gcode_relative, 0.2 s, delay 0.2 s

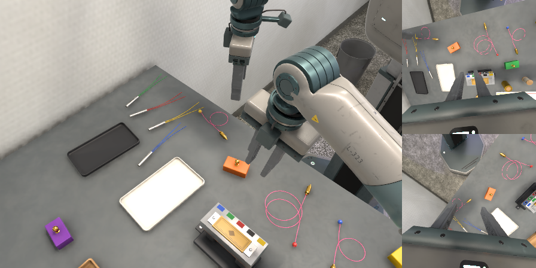R 449 -176 222, -1 0 -100, 65 76 0, 74. L 552 71 243, 5 -13 -99, -33 93 -14, 30. Base. Camera 830 351 797, -29 -57 -77, -89 45 0

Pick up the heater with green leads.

T1 G91 G1 X18.5 Y-20.8 Z-10.2 A-0.1 B-0.1 C-8.0 S62.3
T2 G91 G1 X-0.1 Y-0.4 Z0.1
